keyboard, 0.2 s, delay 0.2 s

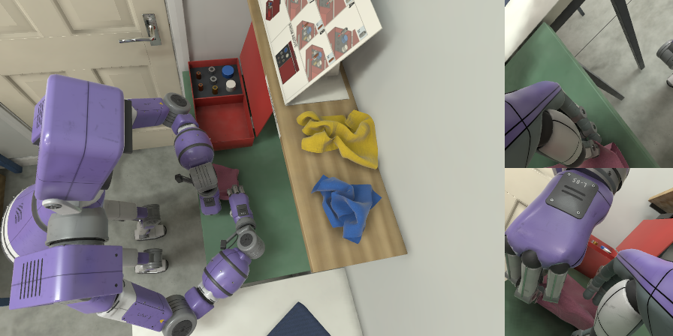R 39 1070 282, -14 90 42, -15 -44 89, 42, tips 15 19 125, 21 75 126, 4 76 125, -12 76 122. L -38 1080 284, 7 90 42, -15 -41 90, 0, tips 15 -42 124, 23 -52 125, 6 -51 126, -13 -47 122. Base. Camera 1113, 10 93 36, 99 -11 0

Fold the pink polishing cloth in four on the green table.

R> d11 r18 s23 e1 z20 L> d1 r6 w1 k2
